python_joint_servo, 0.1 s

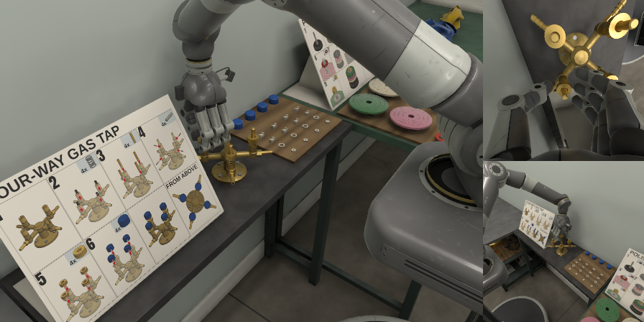R joints -34 50 -48 94 -115 -71 1, 634 23 115, -5 6 -100, -98 20 6, 39, tips 0 -32 176, 30 29 178, 0 30 178, -30 29 178. Torso joints 755. Base. Camera 8 666 727, 49 -62 -61, -79 -62 0
arm.servo_j([-0.592, 0.876, -0.838, 1.647, -2.004, -1.234, 0.010])
arm.gripper.move(0.039)
arm.move_thumb(0.000, -0.032, 0.176)
arm.move_index(0.030, 0.029, 0.178)
arm.move_middle(0.000, 0.030, 0.178)
arm.move_ring(-0.030, 0.029, 0.178)
torso.move(0.755)
base.move(0.000, 0.000, 0.000)

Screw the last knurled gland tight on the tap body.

arm.servo_j([-0.610, 0.851, -0.821, 1.673, -2.072, -1.161, -0.343])
arm.move_thumb(0.000, -0.033, 0.176)
arm.move_index(0.030, 0.029, 0.177)
